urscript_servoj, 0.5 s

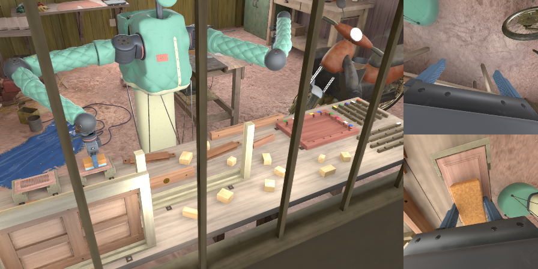R joints 62 92 -78 119 83 -75 -58, 542 -594 79, 0 0 -100, -100 8 0, 54. L joints 87 15 80 124 87 101 41, 247 766 285, 0 0 -100, 0 100 0, 110. Torso joints 670. Base. Camera 1906 -812 1038, -73 43 -54, 51 86 0
servoj([1.0819, 1.6045, -1.3545, 2.0697, 1.4488, -1.3166, -1.0058]) # right
rq_move(130) # right
servoj([1.5139, 0.2611, 1.3922, 2.1604, 1.5107, 1.7661, 0.7193]) # left
rq_move(0) # left
set_torso([0.670])
set_base([0.000, 0.000, 0.0000])

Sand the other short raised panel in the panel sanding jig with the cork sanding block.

servoj([1.0824, 1.6207, -1.3460, 2.0547, 1.4643, -1.3194, -1.0382]) # right
rq_move(153) # right
servoj([1.5136, 0.2613, 1.3931, 2.1606, 1.5115, 1.7657, 0.7192]) # left
set_base([0.000, 0.000, -0.0001])
